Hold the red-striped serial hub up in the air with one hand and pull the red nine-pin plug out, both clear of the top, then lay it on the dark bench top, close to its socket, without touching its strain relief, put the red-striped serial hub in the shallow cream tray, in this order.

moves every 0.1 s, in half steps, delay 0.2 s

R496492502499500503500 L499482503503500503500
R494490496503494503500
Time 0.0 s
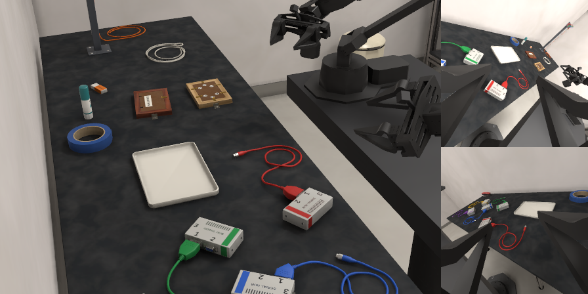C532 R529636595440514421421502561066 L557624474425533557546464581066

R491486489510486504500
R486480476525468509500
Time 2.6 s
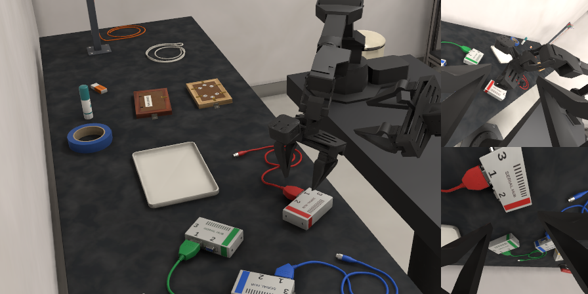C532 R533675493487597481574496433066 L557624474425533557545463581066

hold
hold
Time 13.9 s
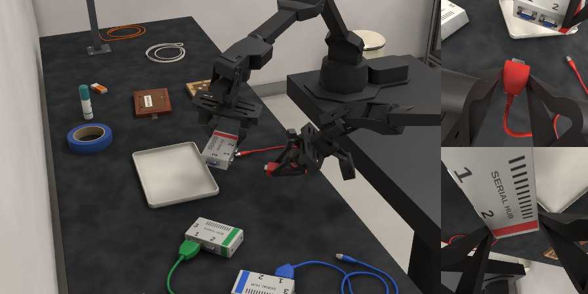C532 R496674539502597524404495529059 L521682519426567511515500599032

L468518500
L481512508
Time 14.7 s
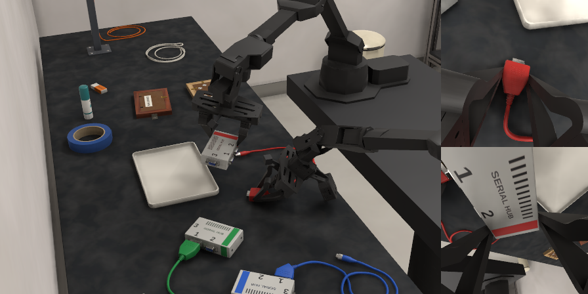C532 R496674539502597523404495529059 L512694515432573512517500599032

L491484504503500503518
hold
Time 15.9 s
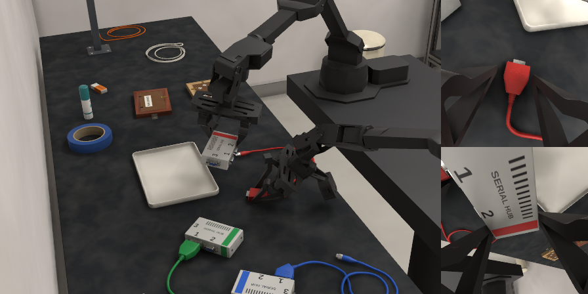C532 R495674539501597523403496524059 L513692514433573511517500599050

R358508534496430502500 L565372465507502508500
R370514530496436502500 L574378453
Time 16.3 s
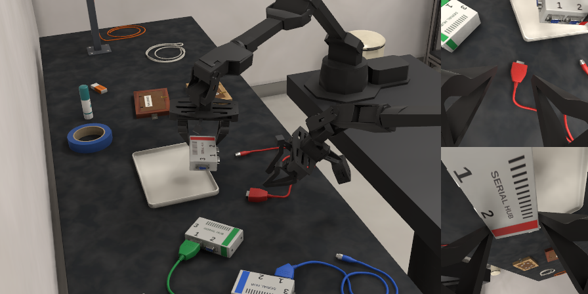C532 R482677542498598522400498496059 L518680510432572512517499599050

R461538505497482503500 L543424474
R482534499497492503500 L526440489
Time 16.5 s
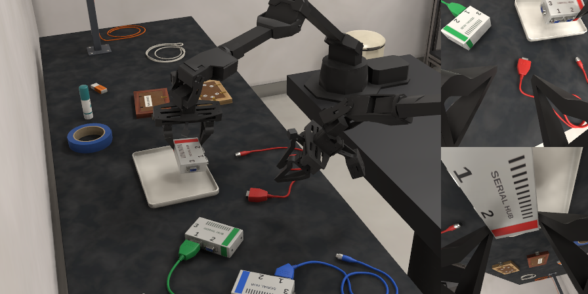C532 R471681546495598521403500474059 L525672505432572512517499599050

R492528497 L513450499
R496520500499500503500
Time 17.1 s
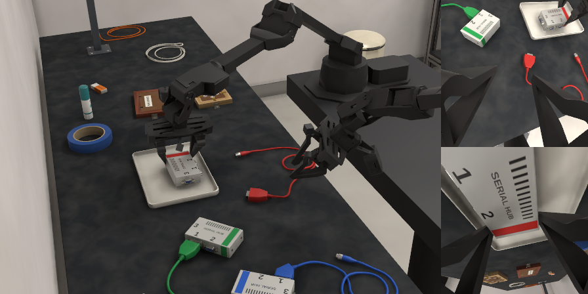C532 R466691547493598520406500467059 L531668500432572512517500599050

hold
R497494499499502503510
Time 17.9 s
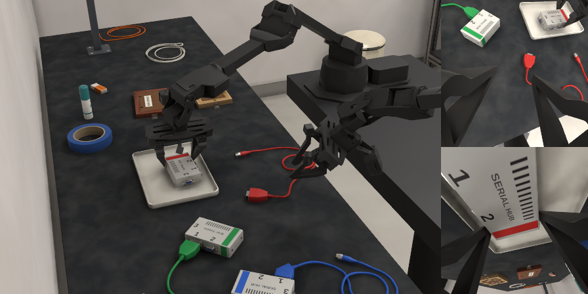C532 R466692547493598520406500467066 L531668500432572512517500599050

R492368501
R510370513
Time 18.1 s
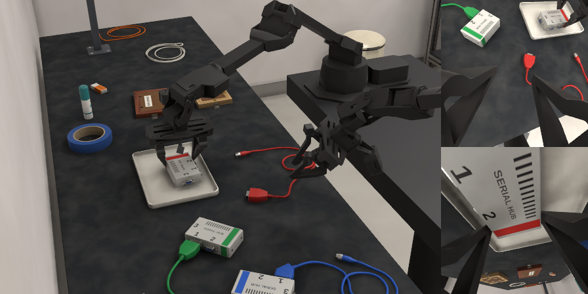C532 R467692547495598521406502467066 L531668500432572512517500599050

R536382531493500509500
R560396547
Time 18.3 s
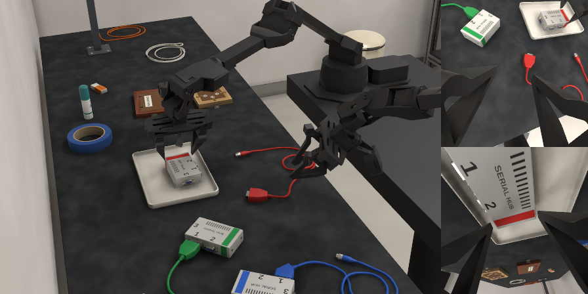C532 R467686547494598521406501467066 L531668500432572512517500599050

R570400554
R571402551
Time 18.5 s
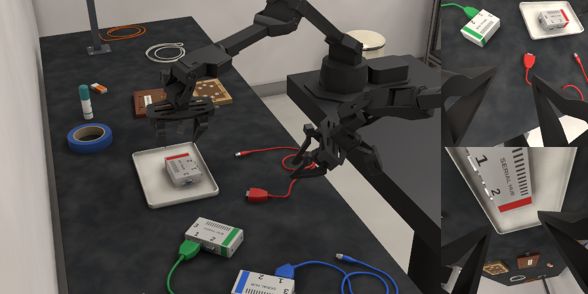C532 R469679549493598520406500467066 L531668500432572512517500599050

R560414540
R546430529
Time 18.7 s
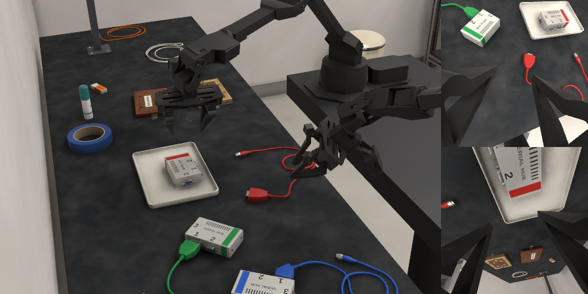C532 R474674554493598520405500467066 L531668500432572512517500599050

R529448514
R515460505
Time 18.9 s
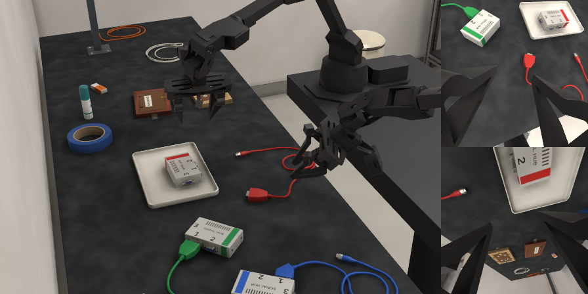C532 R479669558493598520405499468066 L531668500432572512517500599050

hold
hold
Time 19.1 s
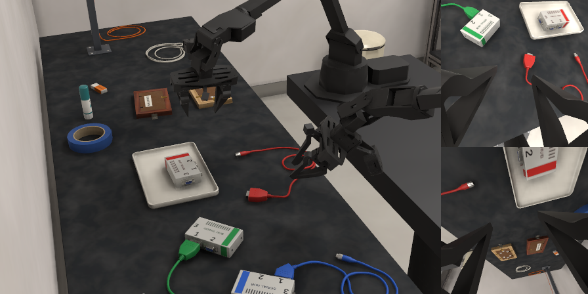C532 R482666560493598520405499468066 L531668500432572512517500599050

hold
hold
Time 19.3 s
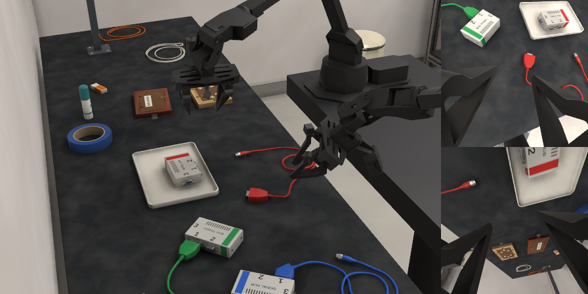C532 R483666560493598520405500467066 L531668500432572512517500599050

hold
hold
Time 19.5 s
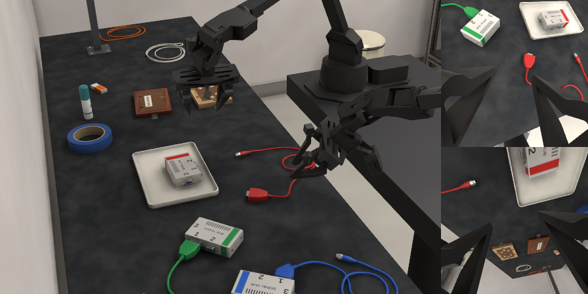C532 R483666561493598520405500467066 L531668500432572512517500599050

hold
hold
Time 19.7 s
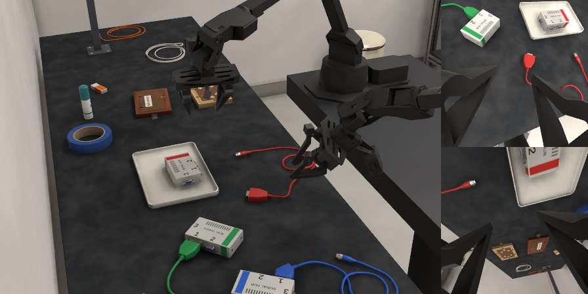C532 R483666561493598520405500467066 L531668500432572512517500599050

hold
hold
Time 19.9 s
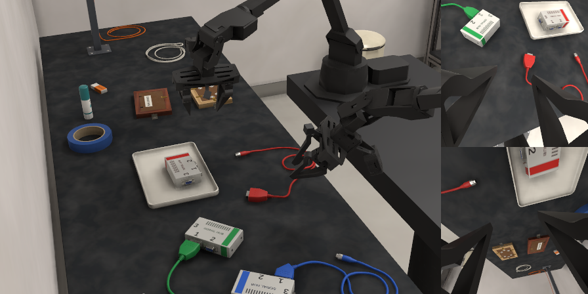C532 R483666561493598520405500467066 L531668500432572512517500599050

done
